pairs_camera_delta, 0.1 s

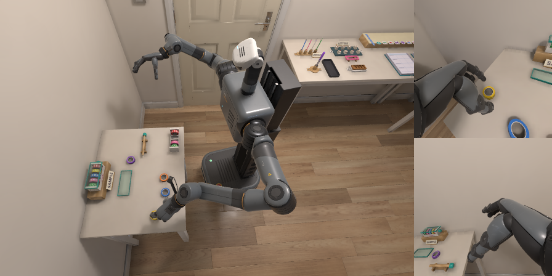R -331 -346 1143, -30 94 14, -95 -29 -11, 96, tips 17 -13 122, 29 106 124, 6 107 125, -18 107 121. L -220 328 984, -41 24 88, 55 -70 45, 37, tips 17 -10 123, 27 -83 125, 6 -44 74, -13 -40 67. Base. Camera 1105, 3 -51 -86

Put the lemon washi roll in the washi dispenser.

R: position x=-1 y=+0 z=+1 | L: position x=-6 y=+41 z=+2 rotation rx=+8.7 ry=-6.8 rz=-0.9 grip=-1 thumb thumb_x=+0 thumb_y=+1 thumb_z=+0 index index_x=+0 index_y=+0 index_z=+0 middle middle_x=+0 middle_y=+1 middle_z=+0 ring ring_x=+0 ring_y=+0 ring_z=+0 | base forward=+0 left=+0 turn_left=+0.0
